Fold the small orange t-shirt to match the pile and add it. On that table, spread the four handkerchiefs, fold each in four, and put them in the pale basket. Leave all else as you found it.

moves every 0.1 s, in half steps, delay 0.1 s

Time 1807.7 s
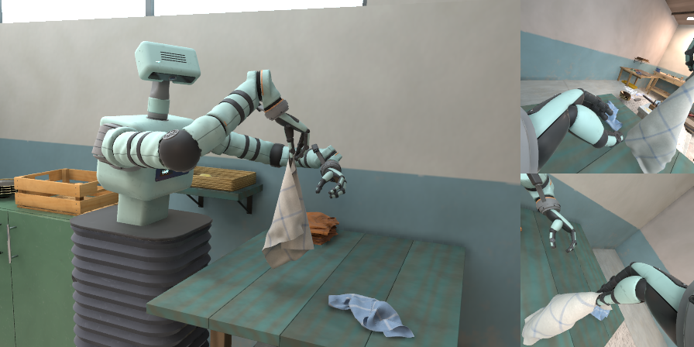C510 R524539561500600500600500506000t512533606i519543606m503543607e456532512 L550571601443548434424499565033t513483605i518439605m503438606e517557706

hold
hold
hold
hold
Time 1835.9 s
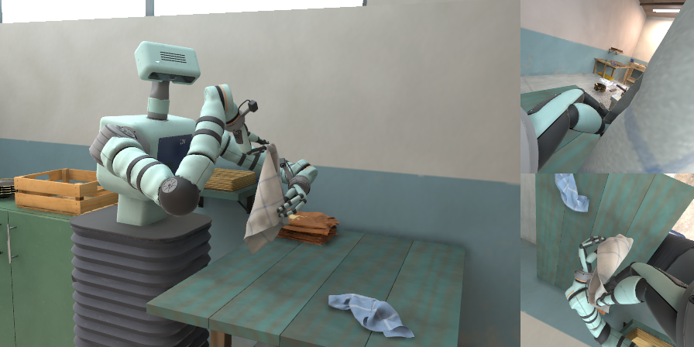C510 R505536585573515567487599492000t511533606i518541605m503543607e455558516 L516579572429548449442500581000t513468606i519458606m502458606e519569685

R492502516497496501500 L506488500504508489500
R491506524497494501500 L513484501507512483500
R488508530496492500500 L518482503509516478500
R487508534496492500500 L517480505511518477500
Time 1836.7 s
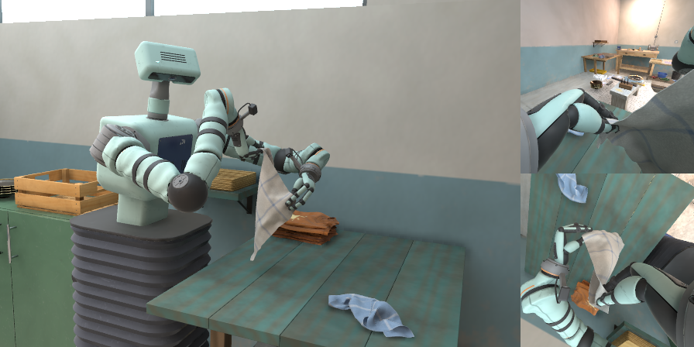C510 R501541597566521572486598485000t511533606i518541605m503543607e461556521 L523574575437572471461503592000t513468606i519458606m502458607e524556679

R489514534494494504500 L517474522505522476500
R488514536493494506500e518496524 L518474524502522477500
R488514536493496506500e518498524 L519474529502522477500
R489514534494496504500 L521474534504522478500
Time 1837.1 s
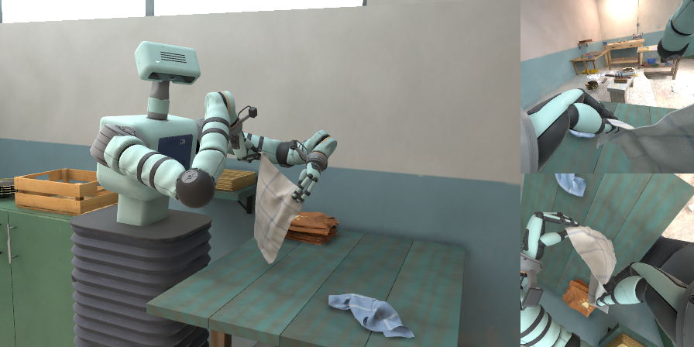C510 R499545605562527574483596479000t511533606i518541605m503543607e465555526 L528569580447583483478505597000t512468606i519458606m502458607e525551678

R488514536494494504500 L520474536504522478500
R490514537493494506500 L522476537504522478500
R493516536493496506500 L522478538504522478500
R494516536493496506500 L520480542504522478500
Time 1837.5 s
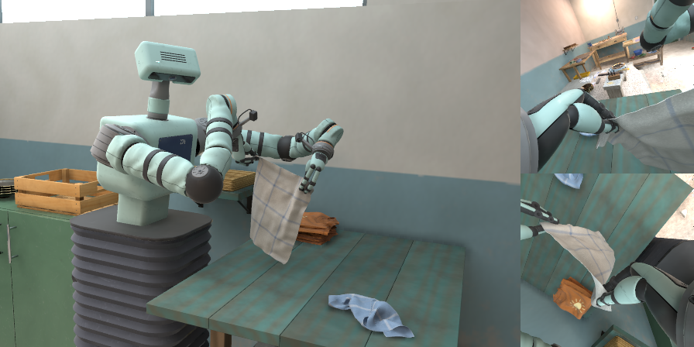C510 R497549613558533574480594474000t511533606i518541605m503543607e469553532 L534565589460591494496505600000t512468606i519458606m502458607e526546680

R496514539494494504500 L519480544504522478500
R497512540492494505500 L517484545506522479500
R499512540491496507500e519492540 L517488545505518481500
R502512544491496507500 L516488547505516481500
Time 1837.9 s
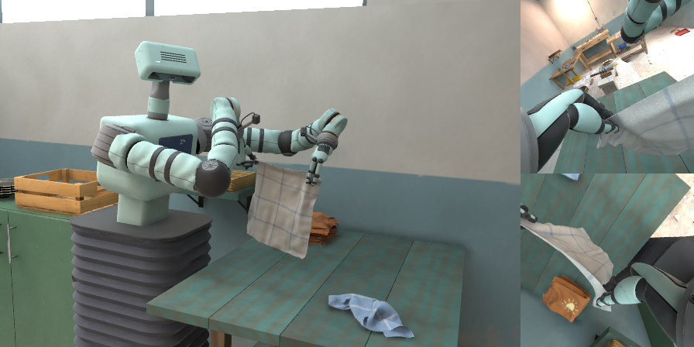C510 R497553622554540574477592467000t511533606i518541605m503542607e473550540 L539562599475597502513501599000t512468606i519458606m502458607e526542684

R505512547489496506500 L517490550507516481500
R507512548489496506500 L518490552507516481500
R509510549489496506500e517476545 L519490555505516481500
R510510551488496508500e515468544 L519492555507516481500
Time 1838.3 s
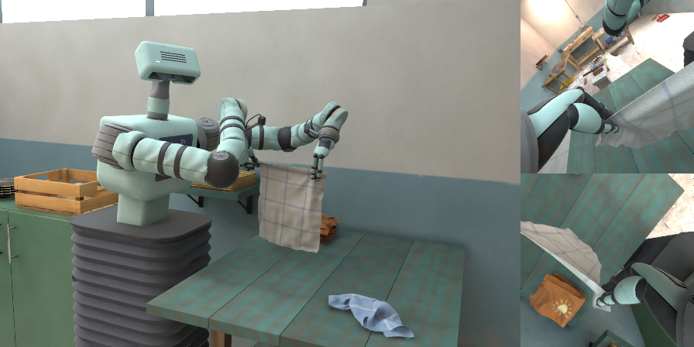C510 R499557633549549572473587459000t511533606i518541605m503542607e478545551 L545560611490599508524494597000t512468606i519458606m502458607e525539691

R511510549491496507500e513474550 L519492555507516483500
R510506540493496506500 L517494545505512487500
R506504528494498504500 L511498532504508489500
R501500513 L503496514
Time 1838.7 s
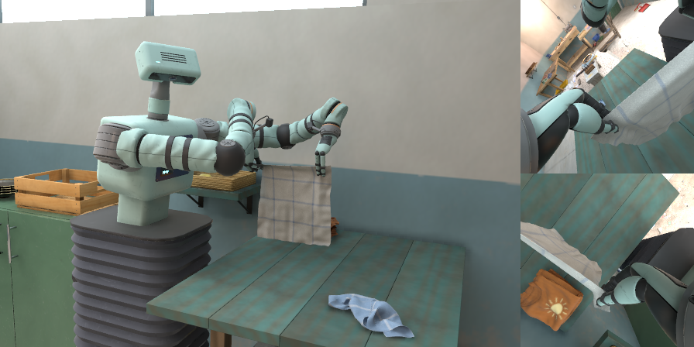C510 R502560643544557569469582452000t511533606i518541605m503542607e480540560 L550559622503599512533488593000t511467606i519458606m502458607e523538696

hold
hold
L496496499
hold
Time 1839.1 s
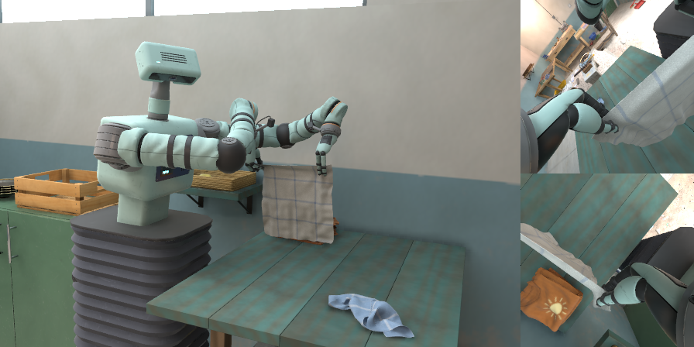C510 R502560644544558569469582451000t511533606i518541605m503542607e480540561 L550559623505599513534486593000t511467606i519458606m502458607e523537697

hold
hold
hold
hold
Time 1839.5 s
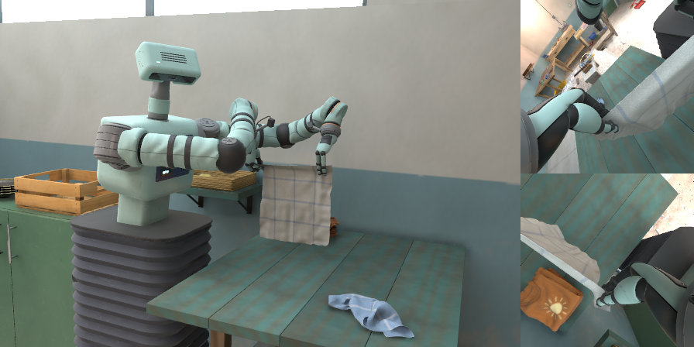C510 R502560645544558569469582451000t511533606i518541605m503542607e480540561 L550559624505599513534486593000t511467606i519458606m502458607e523537697

hold
hold
hold
hold
